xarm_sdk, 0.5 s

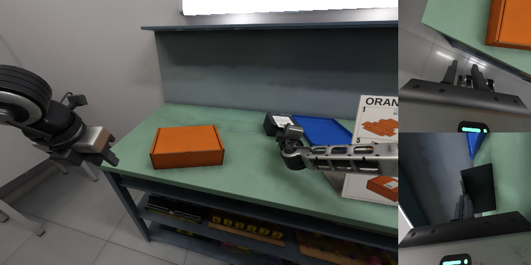R 632 -370 937, 93 -37 -3, -3 1 -100, 0. L 364 250 992, 34 0 -94, 0 -100 0, 33. Base. Head 1 34. Camera 129 2 1247, 83 2 -56, 3 -100 0
right.set_servo_cartesian([631.7, -369.6, 936.8, -91.7, -0.1, -112.0])
right.set_gripper_position(1)
left.set_servo_cartesian([364.3, 249.7, 992.3, -179.9, -20.0, -0.1])
left.set_gripper_position(256)
base.move(0.0, 0.0, 0.0)
head.move(1.5, 34.3)

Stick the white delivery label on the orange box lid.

right.set_servo_cartesian([610.9, -360.9, 975.5, -92.9, -0.6, -111.9])
right.set_gripper_position(0)
left.set_servo_cartesian([364.2, 249.7, 992.5, -179.9, -20.0, -0.1])
base.move(0.1, 0.0, 0.0)
head.move(1.4, 34.3)
